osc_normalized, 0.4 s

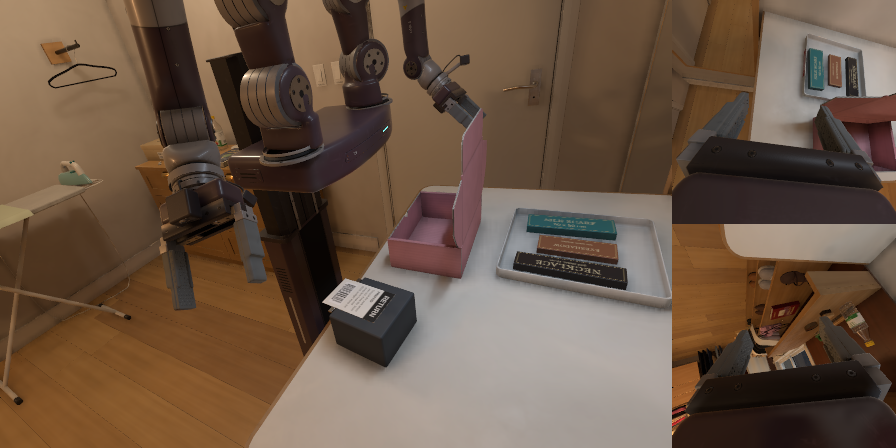R 163 -511 268, 48 -53 -70, 86 44 26, 94. L 319 297 229, 71 -13 -69, -9 -99 10, 94. Base. Camera 479 -696 502, -50 72 -48, 86 47 -18

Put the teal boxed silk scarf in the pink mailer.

[0.000, 0.000, 0.000, 0.000, 0.000, 0.000, -1.00, 0.450, -0.103, -0.100, 0.099, 0.270, 0.049, -1.00, 0.000, 0.000, 0.000]
